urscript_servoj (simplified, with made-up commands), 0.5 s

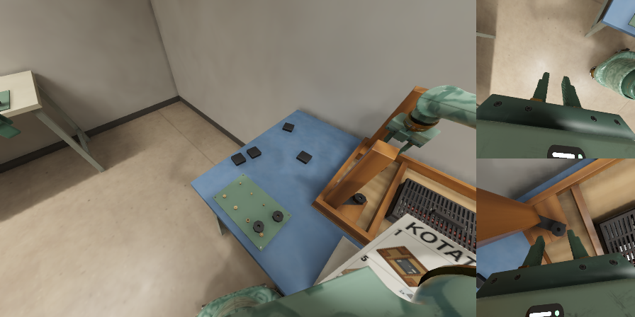R joints 95 85 -95 74 103 -83 91, 447 -686 120, 9 -24 -97, -96 -26 -2, 45. L joints 120 60 -80 99 140 -129 32, 538 340 359, 21 0 -98, -79 -59 -17, 26. Torso joints 217. Base. Head -15 50. Camera 195 -20 546, 62 -17 -77, -26 -97 0
right: servoj([1.6630, 1.4861, -1.6530, 1.2852, 1.8050, -1.4449, 1.5832])
right: rq_move(150)
left: servoj([2.0907, 1.0455, -1.3994, 1.7261, 2.4475, -2.2463, 0.5631])
left: rq_move(196)
set_torso([0.217])
set_base([0.000, 0.000, 0.0000])
set_head([-0.2631, 0.8711])

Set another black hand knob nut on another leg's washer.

right: servoj([1.7982, 1.4705, -1.4947, 1.5976, 1.9435, -1.8197, 1.7142])
left: servoj([1.8457, 0.9621, -1.2970, 2.0574, 2.3310, -1.9943, 0.2943])
left: rq_move(178)
set_base([0.000, 0.000, 0.0003])
